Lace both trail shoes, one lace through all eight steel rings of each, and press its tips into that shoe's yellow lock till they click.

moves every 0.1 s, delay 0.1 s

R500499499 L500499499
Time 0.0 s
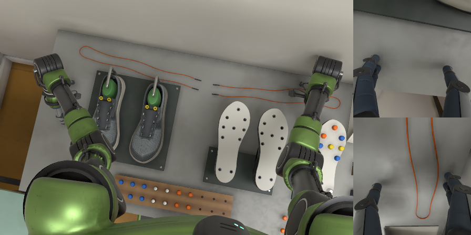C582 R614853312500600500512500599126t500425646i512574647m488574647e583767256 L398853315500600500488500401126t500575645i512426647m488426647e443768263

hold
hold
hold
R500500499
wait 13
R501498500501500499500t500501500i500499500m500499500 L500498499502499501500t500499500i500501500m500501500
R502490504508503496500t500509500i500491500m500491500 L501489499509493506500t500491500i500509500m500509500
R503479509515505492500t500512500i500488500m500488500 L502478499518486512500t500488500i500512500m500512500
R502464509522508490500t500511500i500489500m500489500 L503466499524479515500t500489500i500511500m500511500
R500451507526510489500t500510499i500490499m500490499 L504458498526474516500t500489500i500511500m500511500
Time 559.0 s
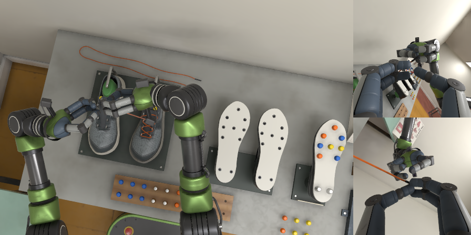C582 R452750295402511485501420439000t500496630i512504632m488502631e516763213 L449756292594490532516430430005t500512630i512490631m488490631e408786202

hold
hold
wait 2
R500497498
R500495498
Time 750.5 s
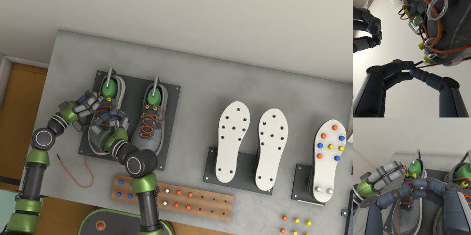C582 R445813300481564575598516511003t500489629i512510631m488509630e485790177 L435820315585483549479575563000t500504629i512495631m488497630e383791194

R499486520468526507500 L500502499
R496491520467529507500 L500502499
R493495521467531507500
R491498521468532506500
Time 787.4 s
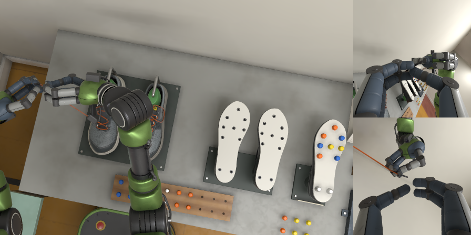C582 R427732302401506515485422439004t500489630i512510631m488509631e485770214 L416743308588501548537433436000t500504629i512495632m488497631e374784212

R542548488503515491500 L506559514501492533500
R535555487500513490500 L504562509500493534500
R527560487498511489500 L503565507499494535500
R522563488496510488500 L502566506497496535500
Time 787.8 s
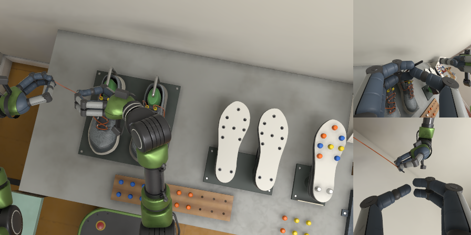C582 R441749299407516532467427441003t500489630i512510631m488509631e488780200 L418764313576533556565453440000t500504629i512495632m488496631e375785212

R520564488495509488500 L503566507496498535500
R519564488495508488500 L503565507494500535500
R519564487495508489500 L504564506493502535500
R519564487495508489500 L503562503492503534500
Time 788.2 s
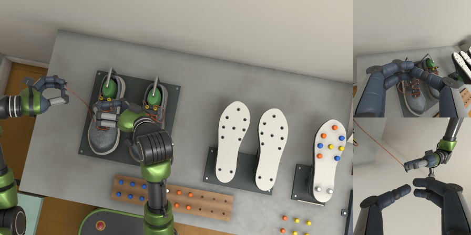C582 R448772296414530541451430449003t500489630i512510631m488509631e488786188 L418788316555563555580480443000t500504629i512495632m488496631e378784214

R519565487494509488500 L502559497492505534500
R518564487494509488500 L500556489492506534500
R517562488495508489500 L499553479493506534500
R516557489496507490500 L497550470495507534500
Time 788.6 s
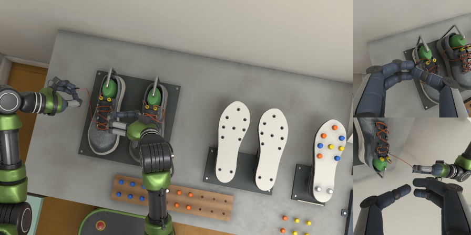C582 R455795292423544546437434459003t500489630i512510631m488509631e488790177 L418809315528585545579506439000t500504629i512495632m488496631e384782216

R514550490496507491500 L496548461497508534500
R512541491497506492500 L499545461498507530500
R509533492497505493500 L506541466499505523500
R507523495498503495500 L512536476499503514500
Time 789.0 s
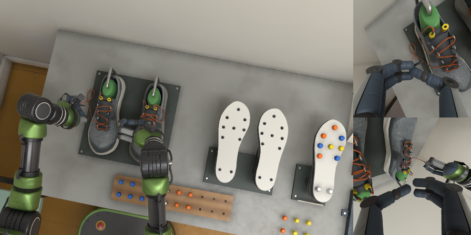C582 R460812290432554550427440466003t500489630i512510631m488509631e488791171 L417826303498592540566531432000t500504629i512495632m488496631e389786208

R504513497 L515530486499502507500
L513520493
hold
L503503498
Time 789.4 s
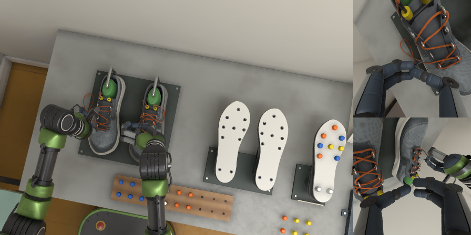C582 R461817289435557550425442469003t500489630i512510631m488509631e488792170 L421836298490592539561536430000t500504629i512495632m488496631e391787206

hold
hold
hold
R499499499
R498499500 L499499500
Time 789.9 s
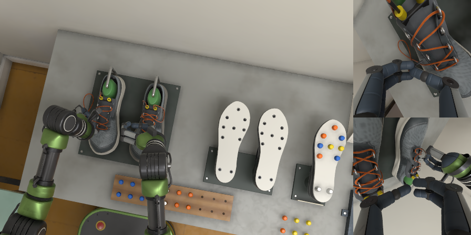C582 R461817289435557550425442469003t500489630i512510631m488509631e488792170 L422837298490592539561536430000t500504629i512495632m488496631e391787206

hold
hold
hold
hold
L500500499502502495500
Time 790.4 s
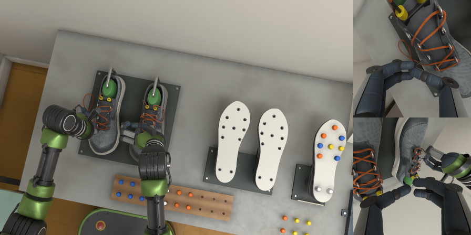C582 R461817289435557550425442469003t500489630i512510631m488509631e488792170 L421836298490592539562536430000t500504629i512495632m488496631e391787206

L502500499502504491500
L504501498502503491500
L507500498
L509499498
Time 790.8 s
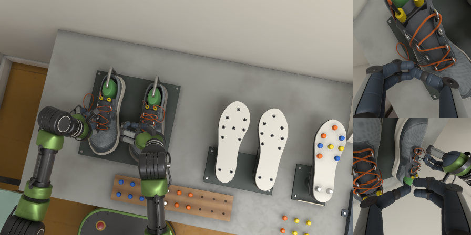C582 R461816289435557550425442469003t500489630i512510631m488509631e488792170 L423837298500591541562532429000t500504629i512495632m488496631e389787204

L508499498
L506499498
hold
hold
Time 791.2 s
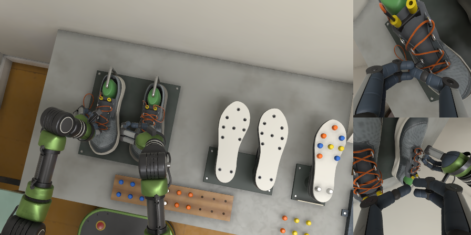C582 R461817289435557550425442469003t500489630i512510631m488509631e488792170 L425837297500591541562532429000t500504629i512495632m488496631e390787204

hold
L501500499499501494500
L503501498498501488500
L505501498497501484500
L505501498497501482500
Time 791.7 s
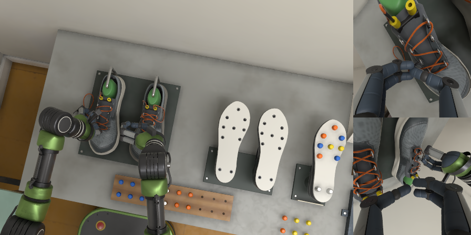C582 R461817289435557550425442469003t500489630i512510631m488509631e488792170 L426837297508591540564526428000t500504629i512495632m488496631e388788204

L506501498498501481500t500498499
L505500498498501482500i500503498m500502499
L504500498499501487500
hold
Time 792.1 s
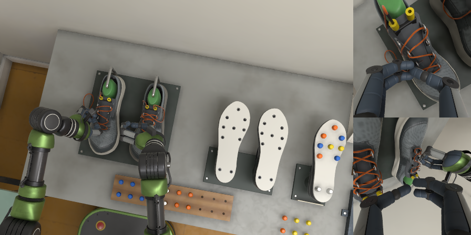C582 R461817289435557550425442469003t500489630i512510631m488509631e488792170 L428837297527589537567510427000t500504629i512495632m488496631e386788204

Lt500501499i500501498m500500499
Lt500504500i500498499m500497500
Lt500507501i500496499m500495500
Li500496499m500495500
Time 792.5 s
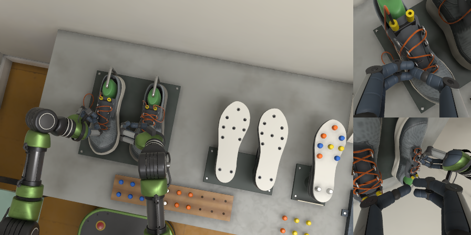C582 R461817289435557550425442469003t500489630i512510631m488509631e488792170 L429838297531588537567507426000t500505628i512494631m488495630e386788204

Lt500507502i500497500
Lt500506502
Lt500506502
Lt500505502
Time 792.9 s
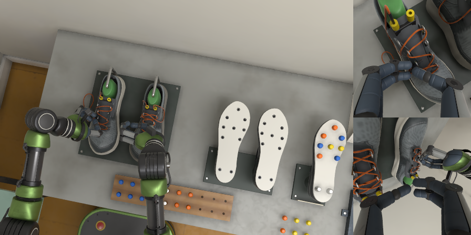C582 R461816289435557550425442469003t500489630i512510631m488509631e488792171 L428837297531588537567507426001t500509628i512491631m488491631e385788204

Lt500504502
L501499499
L500496498
L498492496
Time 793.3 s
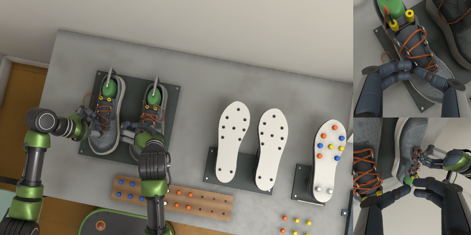C582 R461817289435557550425442469003t500489630i512510631m488509631e488792171 L429837297531588537567507426004t500512629i512491631m488491631e386788204

L497489495
L496488495t500499500
L497491496t500498499
Lt500497499
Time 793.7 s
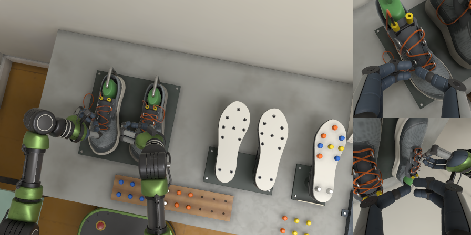C582 R461817289435557550425442469003t500489630i512510631m488509631e488792170 L428834295531588537567508426005t500513630i512491631m488491631e385789202

hold
hold
L497491496
L495483492503501501500
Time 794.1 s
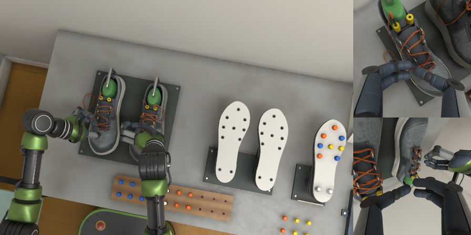C582 R461817289435557550425442469003t500489630i512510631m488509631e488792170 L427833295531588537567508426003t500511629i512491631m488491631e385789202

L495483491516507503500
L498489492530514507500
L501496494540521511500
L503499496542525514500
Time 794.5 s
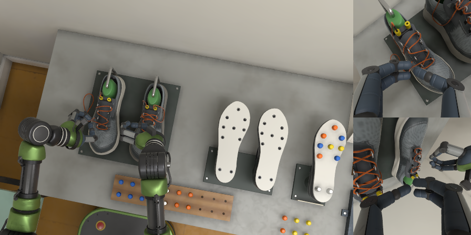C582 R461816289435557550425442469003t500489630i512510631m488509631e488792170 L426829293531577556556533424003t500511629i512491631m488491631e384792191

L503501497541528518500
L503502499539529520500
L503502499537531523500
L503502499535532525500
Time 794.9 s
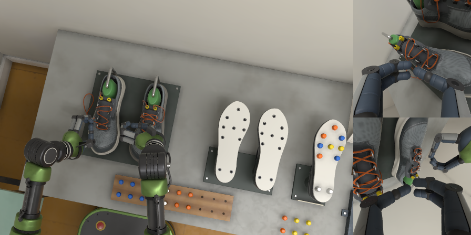C582 R461817289435557550425442469003t500489630i512510631m488509631e488792171 L427829293539554575518575437003t500511629i512491631m488491631e382793179

L503501499533532527500
L503501499531532528500
L502501500529532530500
L502501501527532531500
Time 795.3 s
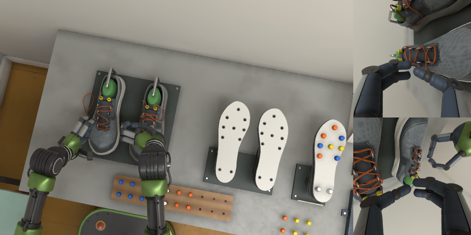C582 R461816289435557550425442469003t500489630i512510631m488509631e488792171 L429829294552541575471591471003t500511629i512491631m488491631e381794174

L503501501526532533500
L503500501525532534500
L503500500524532535500
L503499500523531535500
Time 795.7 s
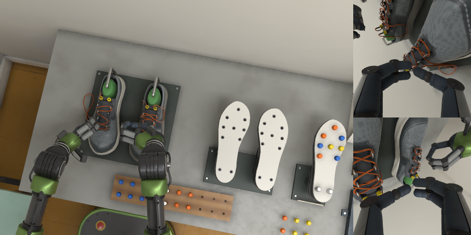C582 R461817289435557550425442469003t500489630i512510631m488509631e488792171 L430829294563543565434573515003t500511629i512491631m488491631e381794173

L503500500522530536500
L503499500521530537500
L503499501520529539500
L504499501520528538500
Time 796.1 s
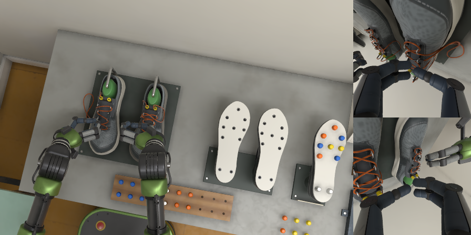C582 R461817289435557550425442469003t500489630i512510631m488509631e488792171 L431830294562557554423531556003t500511629i512491631m488491631e381794173

L506502502517524534500
L506504503514519527500
L505503503508512517500
hold
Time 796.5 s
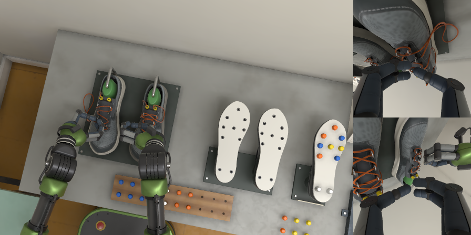C582 R461817289435557550425442469003t500489630i512510631m488509631e488792171 L432831295553569550435495576003t500511629i512491631m488491631e381794174

L501500500
hold
hold
L501503500504502496500
L503507501507504492500
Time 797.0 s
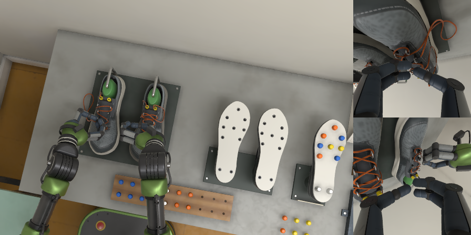C582 R461817289435557550425442469003t500489630i512510631m488509631e488792171 L433831296552570549436493577003t500511629i512491631m488491631e381794174

L504509503507504492500
L505508504
L504505502502501498500
hold
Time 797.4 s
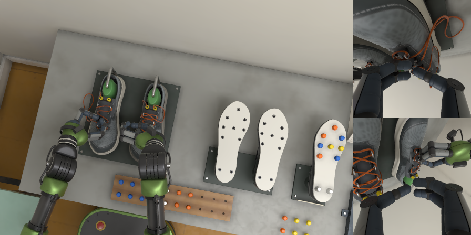C582 R461816289435557550425442469003t500489630i512510631m488509631e488792171 L434834297559562552439492579003t500511629i512491631m488491631e381794174

L501501499
hold
Lt500496501i500504500m500504500
Li500505500m500505500
Lt500495500i500505500m500505500
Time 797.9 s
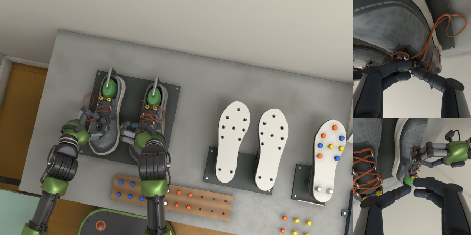C582 R461817289435557550425442469003t500489630i512510631m488509631e488792171 L435834297559561552439492579000t500508630i512493631m488493631e381794174

Lt500495500i500505500m500505500
Lt500495500i500503500m500505500
Lt500499500i500501500m500501500
Lt500497498i500504498m500503498
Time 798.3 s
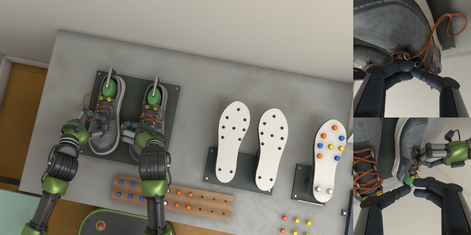C582 R461817289435557550425442469003t500489630i512510631m488509631e488792171 L435834297559562552439492579000t500505630i512495632m488496632e381794174

Lt500495496i500506497m500504497
hold
Li500505497
Lt500496498
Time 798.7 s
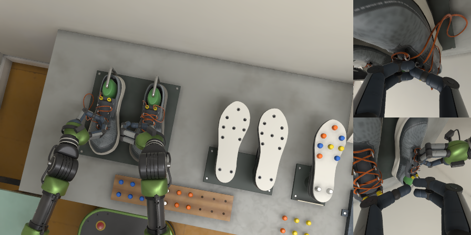C582 R461817289435557550425442469003t500489630i512510631m488509631e488792171 L435834297559562552439492579000t500504629i512496632m488497631e381794174

hold
Li500504497
hold
R501498499500502502500t500499500i500501500m500501500 L500500499500501499500
R508494497498508512500 L501500498501508498500
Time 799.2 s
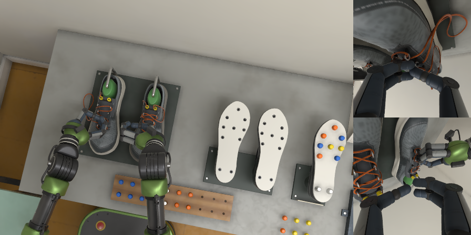C582 R461817289435557550425442469003t500489630i512510631m488509631e488792171 L435834297559562552439492579000t500504629i512496632m488497631e381794174

R516488495496515524500 L503500496502515496500
R522484493494521533500 L504499495503519496500
R525483492494523536500 L506497495503517495500
R525482492493524537500 L511493494501511491500
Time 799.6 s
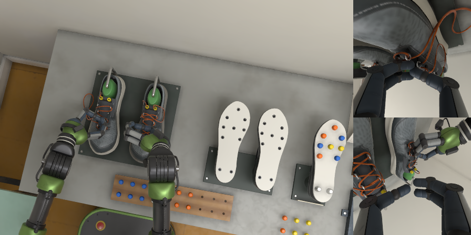C582 R466812288431541560440422485005t500489630i512511631m488510631e490792166 L436834296569558543452492588000t500504629i512496632m488497631e381794174

R524482492493523537500 L517489492497505487500
R522480492492522538500 L517485492492501480500
R519479492491521538500 L513482494488499475500t500497499m500503499
R517477492489520538500 L509477497486498472500t500498499i500504498m500502499
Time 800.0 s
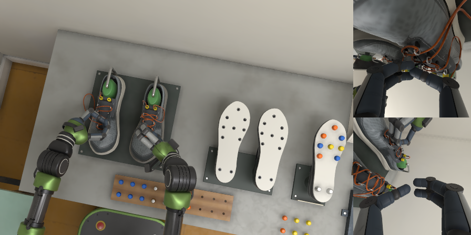C582 R474806286437518576478403505005t500488630i512511631m488510631e491793160 L441830294581547536458504590000t500504629i512496632m488497631e381794175

R514475492487518538500 L507473498486497471500
R510473492485515539500 L506468499486497471500
R507470493483511539500 L504464500485498471500
R503468493481507539500 L501458503484499471500
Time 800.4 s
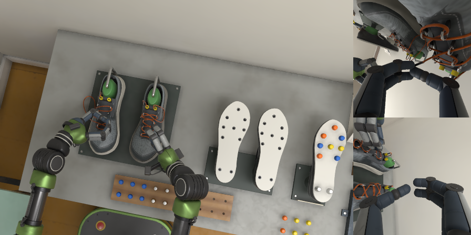C582 R479797284449506586526406522005t500488630i512511631m488510631e491793158 L444821293592523533461533586000t500504629i512496632m488497631e381794176

R500466493480504539500 L498452505483501472500
R496464493479501539500 L495445507484504475500
R493463493479498539500 L495438508485507480500
R492463493479496539500 L500434506488512488500
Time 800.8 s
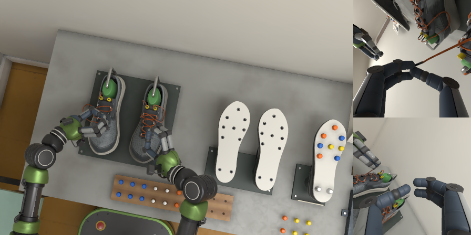C582 R479785282452505587565435540005t500488630i512511631m488510631e492793161 L444803295595498530477559578000t500504629i512496632m488497631e382793180

R491462493479495539500 L507432503491515496500
R491463492479495539500 L514432500494518502500
R491463492479495539500 L517433499496520506500
R491463492479495539500 L519433498497520507500
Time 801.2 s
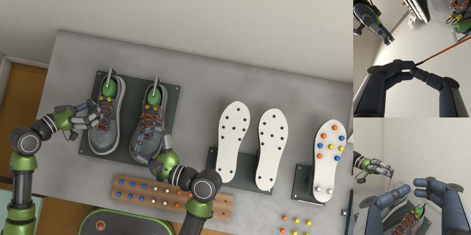C582 R476772280445504583582483555005t500488630i512511631m488510631e494793165 L446780296599495513494568573000t500504629i512496632m488497631e383791195

R491463493479495539500 L519433497497520507500
R491463493479495539500 L519434496497518506500
R490463493479495539500 L518436496497516505500
R487463497479496539500 L516442496498512504500
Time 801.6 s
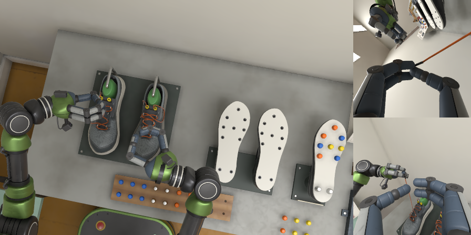C582 R473760277440500580575535557005t500488630i512511631m488510631e493793165 L453758295600503491505571571000t500504629i512496632m488497631e387783215

R482464503480496537500 L513448497499508503500
R476471516485497527500 L511458497499505502500
R471481526491498516500 L508467498
R472490531497499507500 L504483499
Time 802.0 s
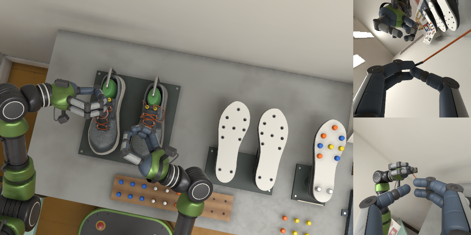C582 R467748280437494578552572547005t500488630i512511631m488510631e492792166 L458741294598506481509572569000t500504629i512496632m488497631e390776226

R477495527 L500496499
R486497517 L499502499
L499502498
R498499500
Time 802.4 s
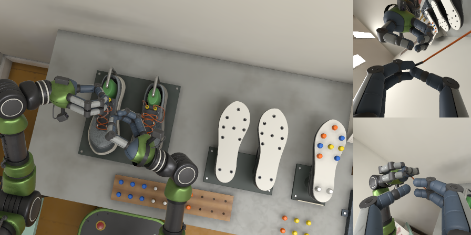C582 R459746289437493577548574546005t500488630i512511631m488510631e492791172 L458739295598506481509573568000t500504629i512496632m488497631e390776226

hold
hold
hold
hold
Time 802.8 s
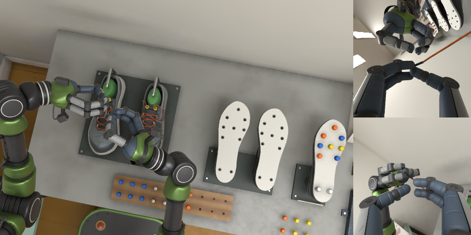C582 R459746289437493578549574546005t500488630i512511631m488510631e492791172 L458739294598506481509573568000t500504629i512496632m488497631e390776226

hold
hold
hold
hold
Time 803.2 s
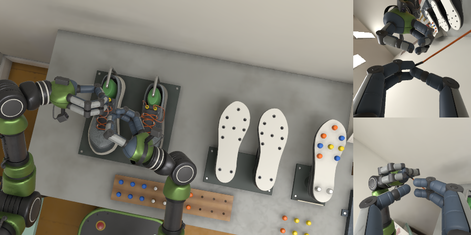C582 R459746289437493578549574546005t500488630i512511631m488510631e492791172 L458739294598506481509573568000t500504629i512496632m488497631e390776226

hold
hold
hold
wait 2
R498500503504494501500
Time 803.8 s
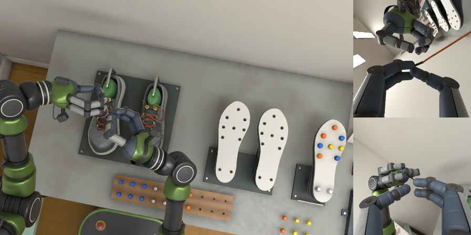C582 R459746289437493578549574546005t500488630i512511631m488510631e492791172 L458739294598506481509573568000t500504629i512496632m488497631e390776226

R496500507509488501500
R495500510512483501500
R495499511513482501500
R493498511510486501500
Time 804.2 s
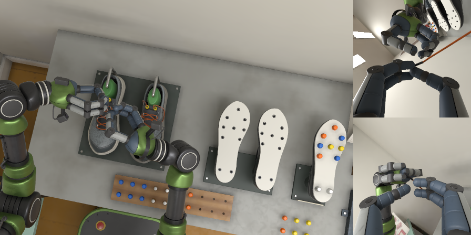C582 R457747292426483565539568562005t500488630i512511631m488510631e493788183 L458739294598506481509573568000t500504629i512496632m488497631e390776226

R490496510506491501500
R491496506503496500500
hold
R498499499
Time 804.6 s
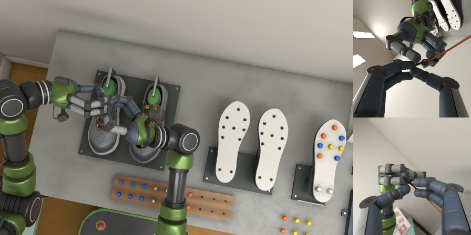C582 R454746294421479558533565569005t500489630i512511631m488510631e494785190 L458739294598506481509573568000t500504629i512496632m488497631e390776226

Rt500505500i500496500m500495500
Ri500495500
Rt500505500i500495500m500495500
Rt500505500i500495500m500494500
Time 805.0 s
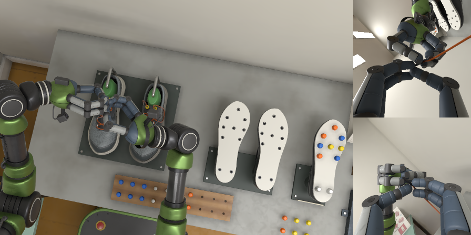C582 R454746294421479558533565569000t500493630i512507631m488506631e494785190 L458739294598506481509573568000t500504629i512496632m488497631e390776226

Rt500501500i500499500m500494500
Rt500502499i500498499m500499499
Rt500505497i500496498m500498498
Rt500506496i500495497m500497497
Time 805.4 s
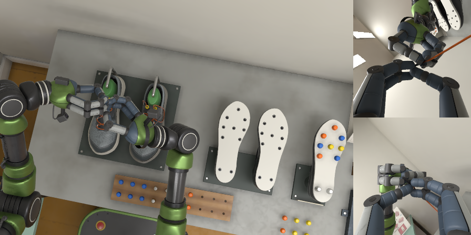C582 R454746294421479558533565569000t500494630i512506631m488504631e494785190 L458739294598506481509573568000t500504629i512496632m488497631e390776226

Rt500505497m500497498
Ri500496498
hold
hold
